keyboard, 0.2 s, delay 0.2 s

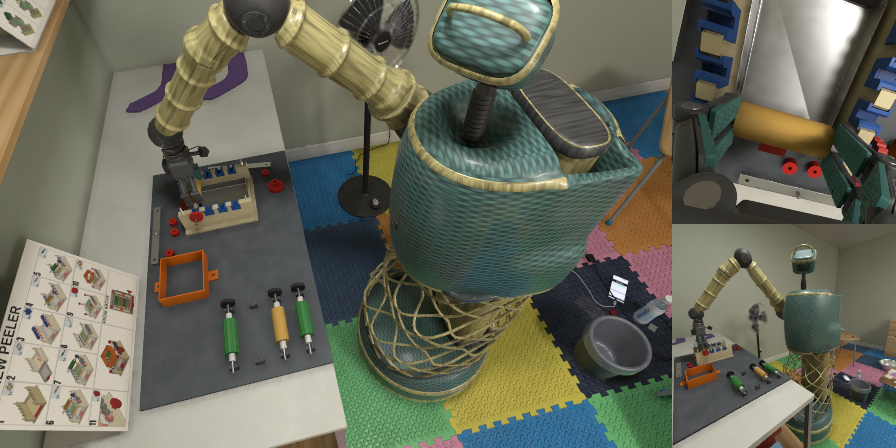R -480 905 808, 0 100 0, 23 0 -97, 92. Base. Camera 1012, -3 81 59, 100 4 0

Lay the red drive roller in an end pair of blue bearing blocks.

> a1 z15
